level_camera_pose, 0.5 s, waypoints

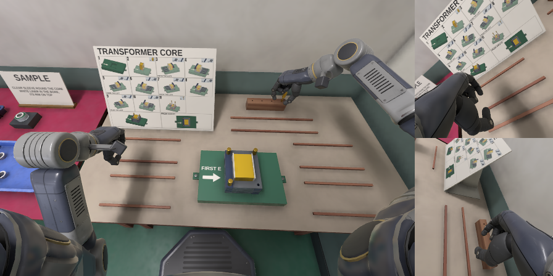R 273 456 493, -3 100 0, -79 -2 61, 15, tips 15 26 124, 15 69 126, 7 44 74, -10 40 66, -21 40 59. L -270 477 277, -1 100 0, 0 1 -100, 16, tips 17 -25 106, 17 -69 107, 6 -43 74, -10 -40 66, -21 -39 60. Base. Head 0 55. Camera 591, 0 82 57, 100 0 0
R568614373497600500421498561015t500500500i500500500m500500500r500500500l500500500 L432619319499600500500501400016t500500500i500500500m500500500r500500500l500500500 B500500500 E500500

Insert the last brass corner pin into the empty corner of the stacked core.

R583618394498600500433499574015t500499500i500499500 L432619319499600501500501400016
